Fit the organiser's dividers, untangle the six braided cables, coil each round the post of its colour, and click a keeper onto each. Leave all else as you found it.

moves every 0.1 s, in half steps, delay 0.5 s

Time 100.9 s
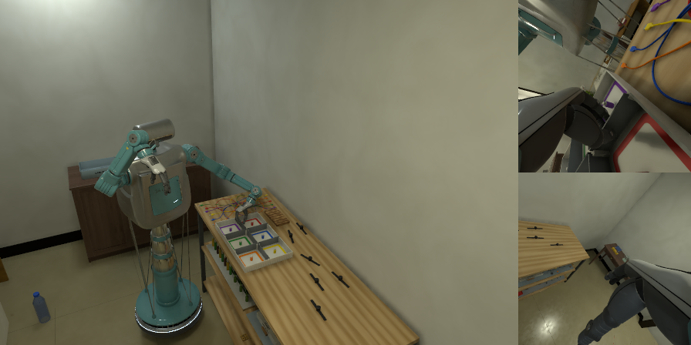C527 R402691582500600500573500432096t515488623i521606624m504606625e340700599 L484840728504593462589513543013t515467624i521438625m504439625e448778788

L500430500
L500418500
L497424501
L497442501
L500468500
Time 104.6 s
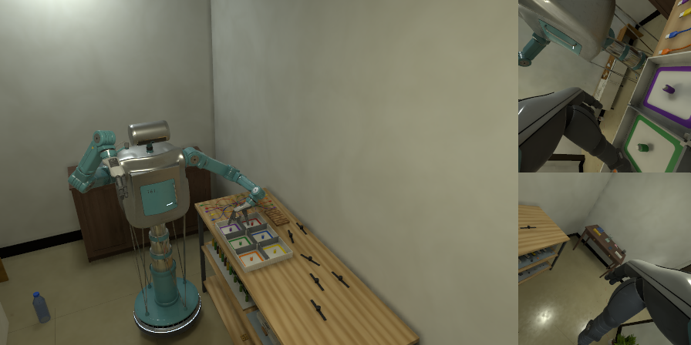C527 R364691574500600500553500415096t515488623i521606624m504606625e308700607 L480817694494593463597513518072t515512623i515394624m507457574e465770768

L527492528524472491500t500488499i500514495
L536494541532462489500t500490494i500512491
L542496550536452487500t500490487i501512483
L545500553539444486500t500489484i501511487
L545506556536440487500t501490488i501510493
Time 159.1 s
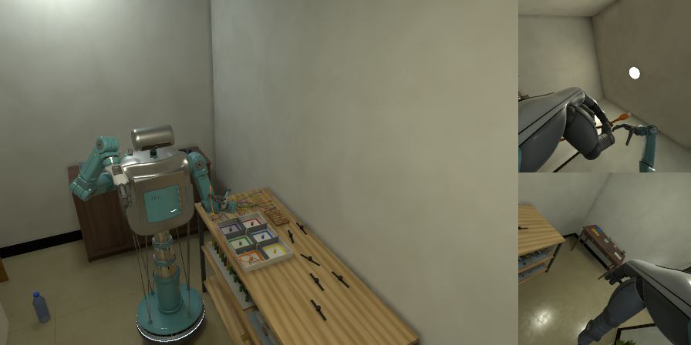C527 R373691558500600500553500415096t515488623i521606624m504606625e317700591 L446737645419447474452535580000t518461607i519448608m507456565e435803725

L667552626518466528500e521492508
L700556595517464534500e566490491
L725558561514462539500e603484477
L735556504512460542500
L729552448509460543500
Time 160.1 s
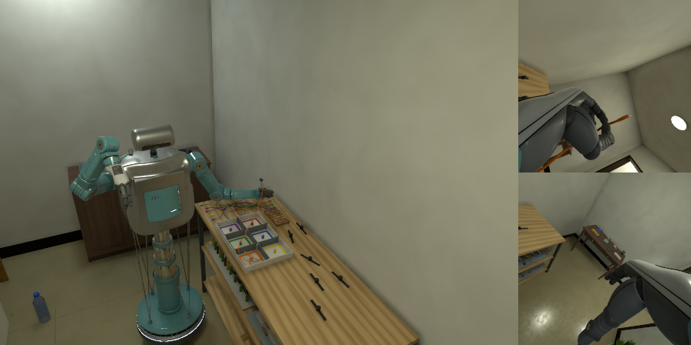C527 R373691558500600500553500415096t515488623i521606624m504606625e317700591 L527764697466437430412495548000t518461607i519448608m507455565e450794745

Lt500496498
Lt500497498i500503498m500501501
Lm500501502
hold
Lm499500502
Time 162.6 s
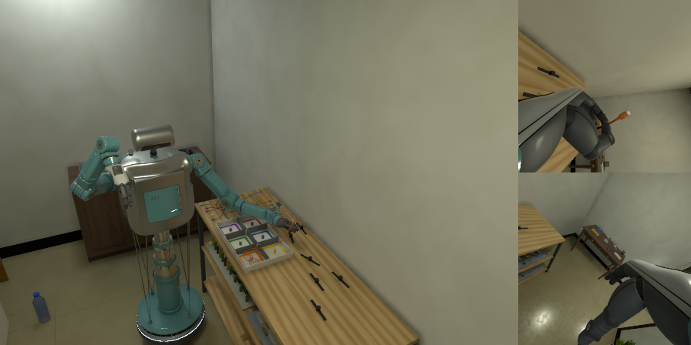C527 R373691558500600500553500415096t515488623i521606624m504606625e317700591 L549778626494457410411462524000t518462607i519448608m507456567e467785710

L330556529508518495500e437546583
L359558561509514505500i501504498e415546584
L391558581509510515500t501495498m500500499e412536587
L421562597512506526500i501504497m500499499e414526590
L445564612518504535500m500499498e421512597
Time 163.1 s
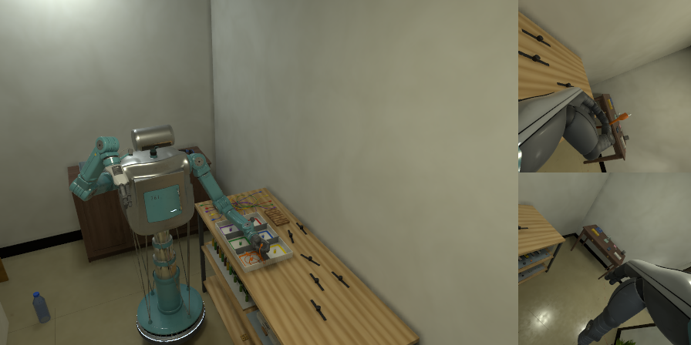C527 R373691558500600500553500415096t515488623i521606624m504606625e317700591 L506790597476477406410470530000t517462607i519449608m507455566e455793707

L464562631530500539500e431496605
L484558648541496540500e450478615
L517552668552498530500e492460624
L555546677561504516500
L609538651563512497500
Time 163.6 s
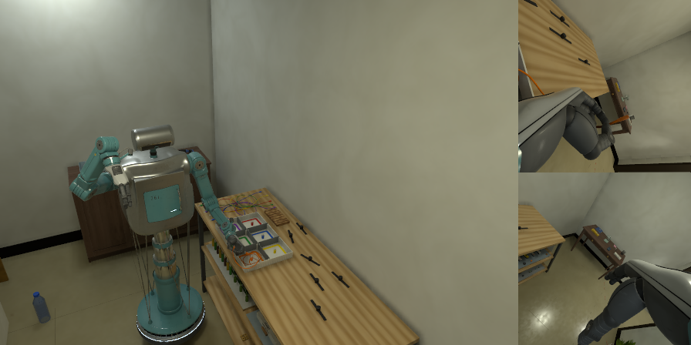C527 R373691558500600500553500415096t515488623i521606624m504606625e317700591 L475806615470482406417456535000t518462607i519449608m507456566e434803729

L652532605558520479500
L662526531545526462500
L640522467530530451500
L585522430517530445500
L533522424508526444500
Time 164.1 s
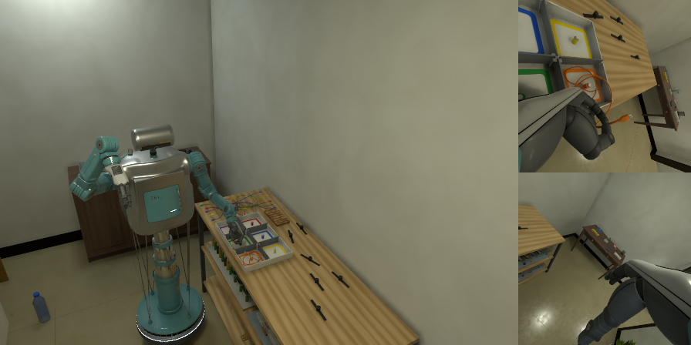C527 R372691558500600500553500415096t515488623i521606624m504606625e317700591 L477820655472515405431428509000t518461607i519448608m507455565e426796758

L487524441505524449500
L465526462505524454500
L459526482508524456500t500496498
L463526496513524459500t500497498i500503498m500500501
L470522503519524462500m500501502
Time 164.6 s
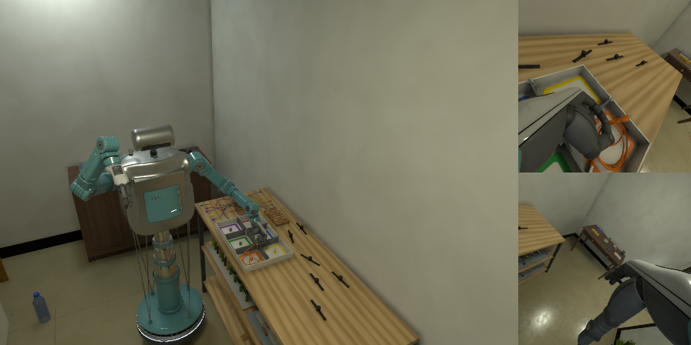C527 R373691558500600500553500415096t515488623i521606624m504606625e317700591 L508829655466554423410457509000t518461607i519448608m507455565e456786754

L477520507522526464500m500501503
L489516507525530466500
L497512505526532469500
L506508501526532474500
L511506497525530475500
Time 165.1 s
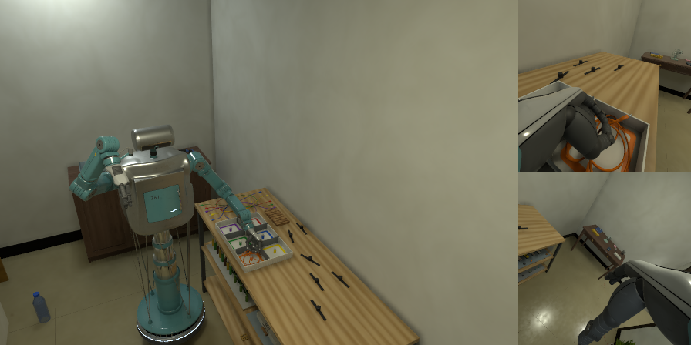C527 R373691558500600500553500415096t515488623i521606624m504606625e317700591 L501836649476573436404493528000t517461607i519448608m507455565e453791749

L514504492520524479500
L515504488514518485500
L515504483507510493500
L514502481501504498500
L513504480496500502500
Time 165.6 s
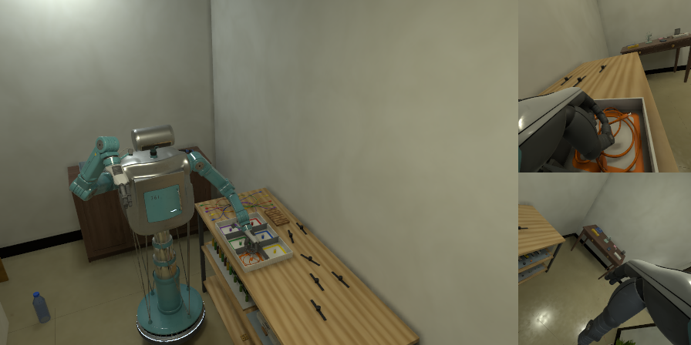C527 R373691558500600500553500415096t515488623i521606624m504606625e317700591 L500840651484590460416509553000t517461607i519448608m507456567e458787750

L512504477491494506500
L511504479489490510500
L510504483487486513500
L506502490485484517500
L504502493485482517500
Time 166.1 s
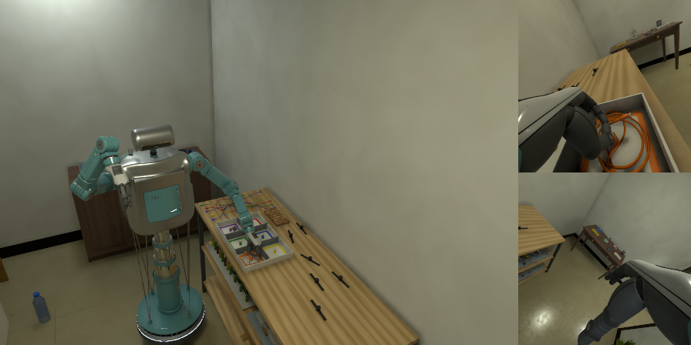C527 R373691558500600500553500415096t515488623i521606624m504606625e317700591 L504842647488594468423512563000t517461607i519448608m507456567e465784744

L502502497491488511500
hold
L500500500
hold
hold
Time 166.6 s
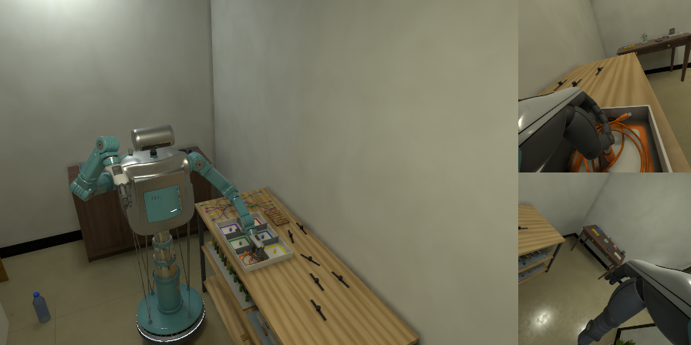C527 R373691558500600500553500415096t515488623i521606624m504606625e317700591 L506842643482589457416509553000t517461607i519448608m507456567e463786741

hold
Lt500498499i500502499m500500501
Lt500501499i500497499m500500502
L500498500t500504500i499492500m500502504
Lt500506500i499491500m500502504
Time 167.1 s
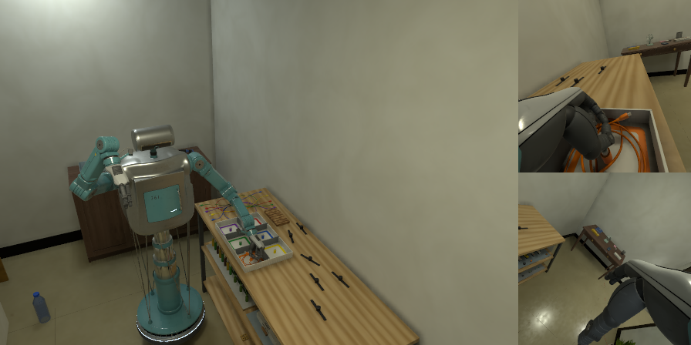C527 R373691558500600500553500415096t515488623i521606624m504606625e317700591 L506842643481587454414508550000t517461607i519448608m507456567e462788741

Lm499501503
hold
Lm500499501
Lm500499501
Lm500499501
Lm500499501
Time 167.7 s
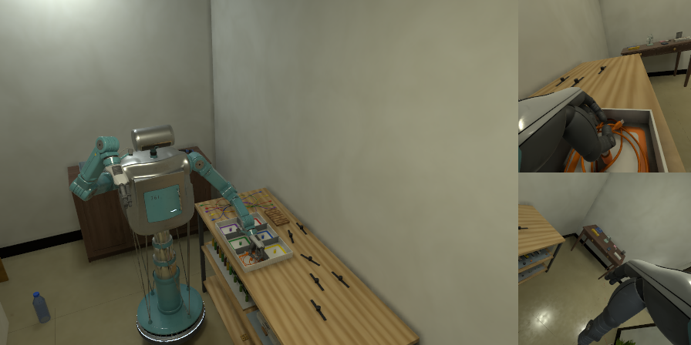C527 R373691558500600500553500415096t515488623i521606624m504606625e317700591 L506842643481587454414508550002t517466606i518440608m507458572e462788741

L500498500m500499501
hold
L499496502
L499492502
L498486503t501501500i500499500
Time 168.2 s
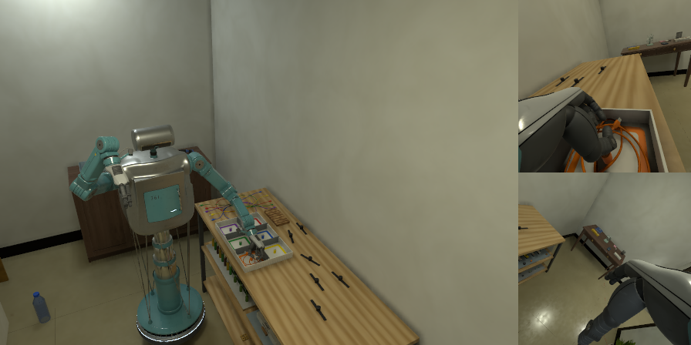C527 R373691558500600500553500415096t515488623i521606624m504606625e317700591 L506842643481587454414508550004t517467607i518439608m506457573e462788741

L497482505
L496478507t500501500
L496476507
L496472507
L497466505
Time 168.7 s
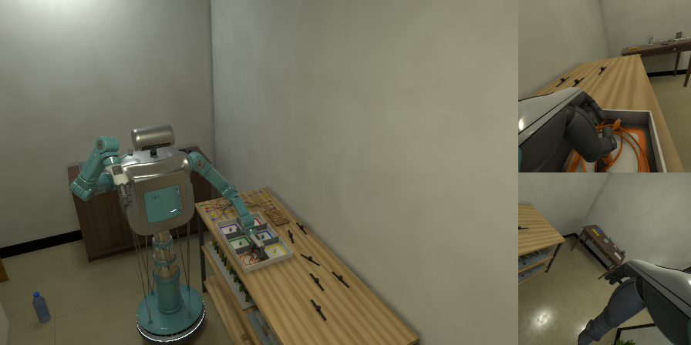C527 R373691558500600500553500415096t515488623i521606624m504606625e317700591 L506841643481587454414508550005t517468607i518439608m506457574e462787741

L499460502e513484513
L500460500e514484511
L500470500e510488506
hold
hold
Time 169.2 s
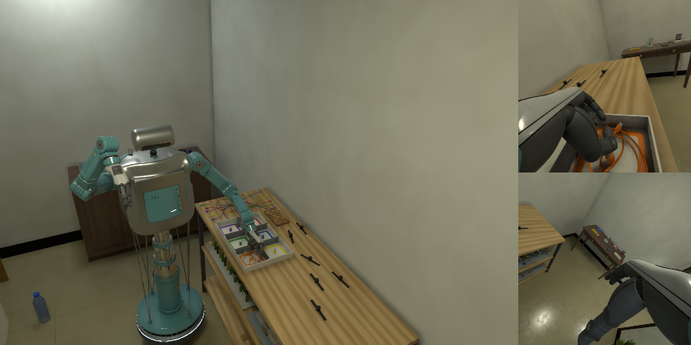C527 R373691558500600500553500415096t515488623i521606624m504606625e317700591 L505834645482587454414508550006t518469606i518438608m506457574e462786744

hold
B503499505
B511498518
B522496535
B532494550
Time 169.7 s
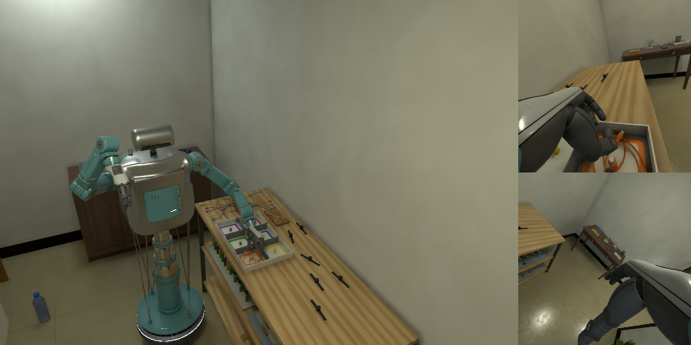C527 R373691558500600500553500415096t515488623i521606624m504606625e317700591 L505827645481587454414508550006t518469606i518438608m506457574e465783747

B537493559
B538494561
B534495554
B526495542
B515497524
hold
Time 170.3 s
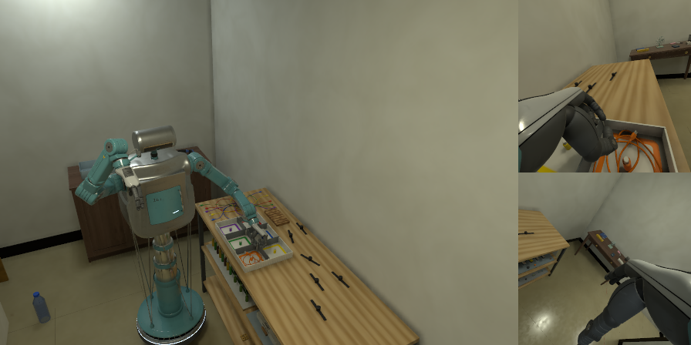C527 R389691552500600500560500420096t515488623i521606624m504606625e330700579 L512827651486587453409508542006t518469606i518438608m506457574e463783748

hold
hold
L500500500
hold
hold
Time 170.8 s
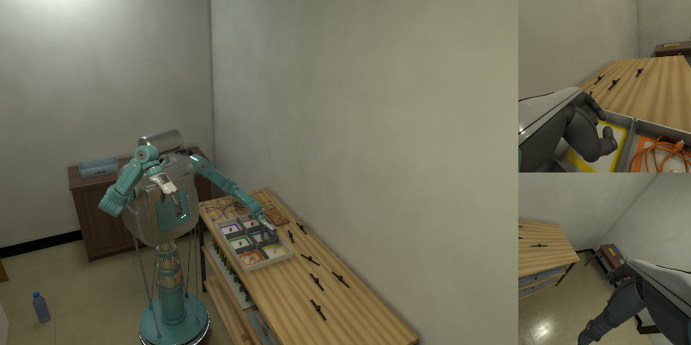C527 R422692543499600500574501432096t515488623i521606624m504606625e359699560 L526828663494587451403508525006t518469606i518438608m506457574e460783751

hold
L506496513500496500500t500499500i500501500
L515492526503488499500t500498499i500502499m500500499
L526490549507478500500t500499500i500501500m500500501
L539490571509468501500m500500501
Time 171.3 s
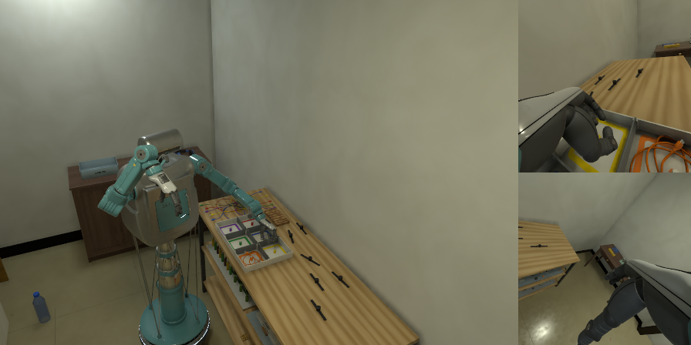C527 R421691544500600500573500432096t515488623i521606624m504606625e359700561 L525827663494587451404508525006t518469606i518438608m506457574e459783751

L547496599509456501500
L552502619511446502500
L544510630511440502500
L536516632510438504500e469512509
L524520632509436505500e469514504
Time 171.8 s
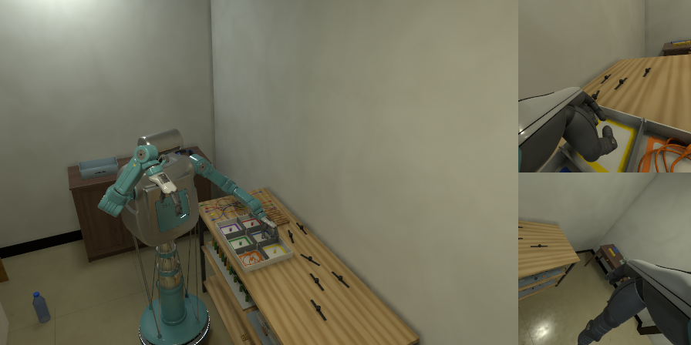C527 R421691544500600500573500432096t515488623i521606624m504606625e359700561 L528826668498588453402507517005t518467606i518439608m506457574e458783752

L516516630507436504500e471516501
L513510628503436502500e473516498
L514498626501436498500e478514494
L516486627498434492500e485512491
L517476628497432486500e493512489
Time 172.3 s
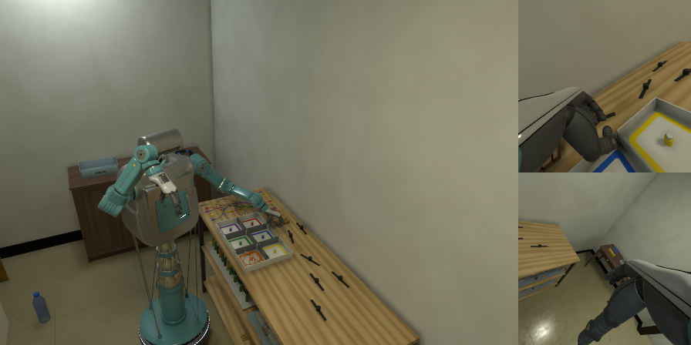C527 R421691544500600500573500432096t515488623i521606624m504606625e359700561 L539827699516592463404505472005t518467606i518439608m506457575e451785756

L515474629495430485500e499510486
L509474630492428486500e508508484
L495488633491426488500e509506482
L482508637492424490500e510506483
L463532637493426496500e510504483
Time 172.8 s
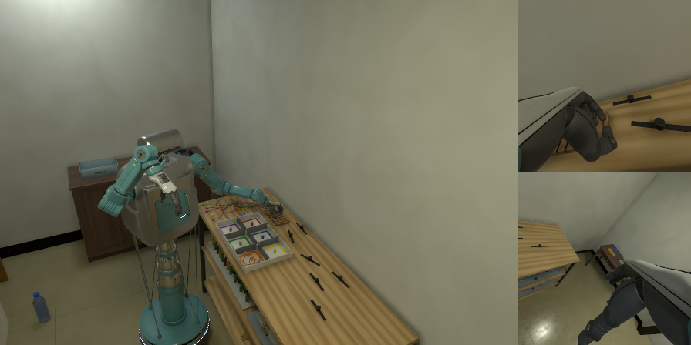C527 R421691544500600500573500432096t515488623i521606624m504606625e359700561 L544827736535591480439506421005t518467606i518439608m506457575e444789755

L448552630494428501500e510502487
L444562611497438505500
L447560590500450507500
L462548561501466506500
L474538538501480503500
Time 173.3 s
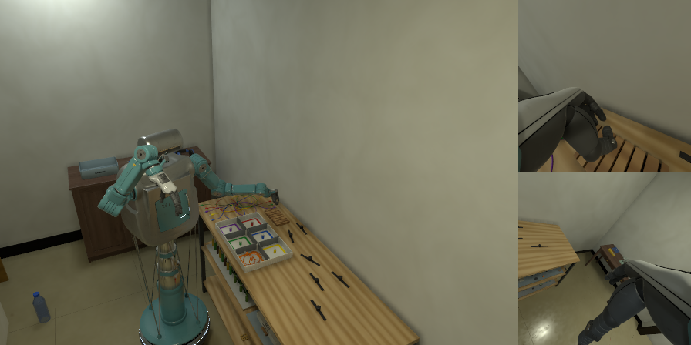C527 R421691544500600500573500432096t515488623i521606624m504606625e359700561 L543824772551586503500503400005t518467606i518439608m506457575e446790751

L488536516501490503500
L497538505
L500532500
L500524500
L500514500
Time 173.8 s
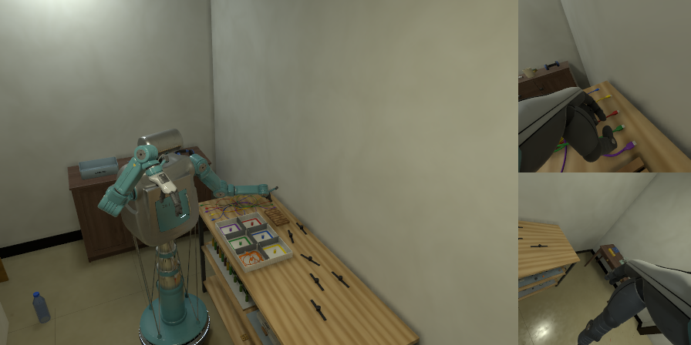C527 R421691544500600500573500432096t515488623i521606624m504606625e359700561 L531837795542588521542502409005t518467606i518439608m506457575e449790750

L500506500
hold
L500502500
hold
hold
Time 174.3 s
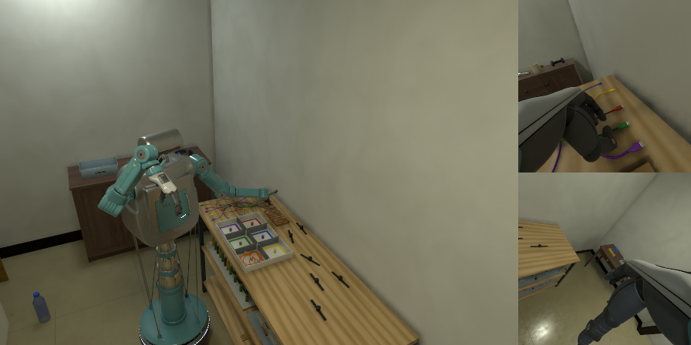C527 R421691544500600500573500432096t515488623i521606624m504606625e359700561 L529846797540588523546503411005t518467606i518439608m506457575e451790748

hold
L500502500500502500500
L500506500500504500500
L497510501500506500500
L497512501
L499512502500504500500
L500512500500504500500
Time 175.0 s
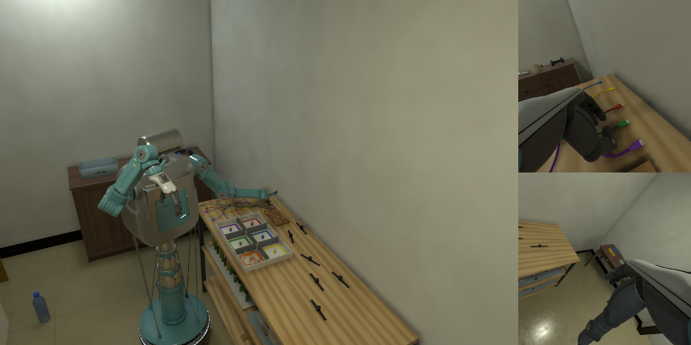C527 R421691544500600500573500432096t515488623i521606624m504606625e359700561 L529846797540588523545503411005t518467606i518439608m506457575e451790748

L500512500
L500512500
L500510500
L500512500
L501512498
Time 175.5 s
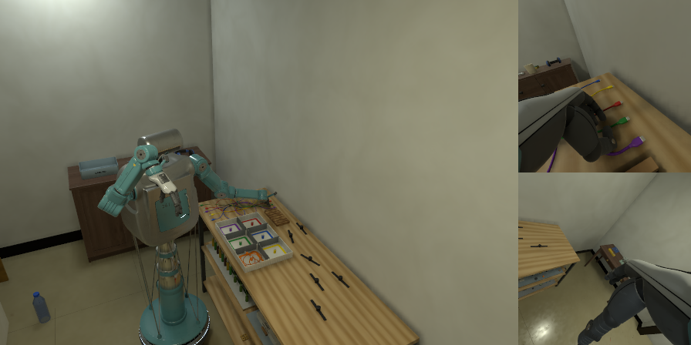C527 R421691544500600500573500432096t515488623i521606624m504606625e359700561 L529849797541588522542503409005t518467606i518439608m506457575e450790748

L500510500
L500500500
hold
hold
hold
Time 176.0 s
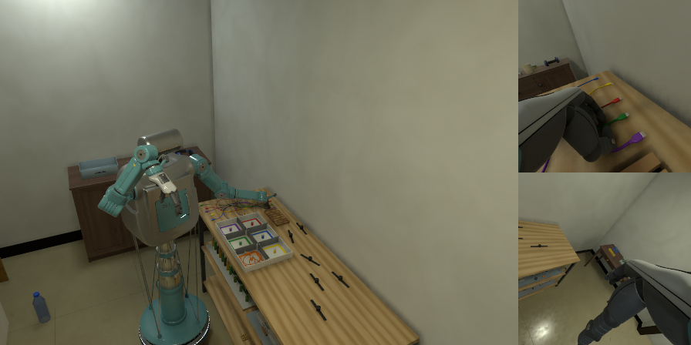C527 R421691544500600500573500432096t515488623i521606624m504606625e359700561 L529852797541588521541503409005t518467606i518439608m506457575e451790747

hold
hold
Lt500496500i501505500
hold
Lt500496500i501505500
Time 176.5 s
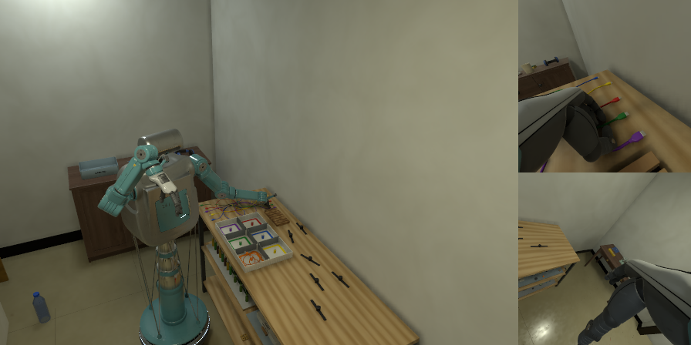C527 R421691544500600500573500432096t515488623i521606624m504606625e359700561 L529852797542588521541503409005t518467606i518439608m506457575e451790747

Li500505500
Li500505500
Lt499498500i500505499
Lt500497500i501505499
Lt500496500i501505499
L499502502t500495500
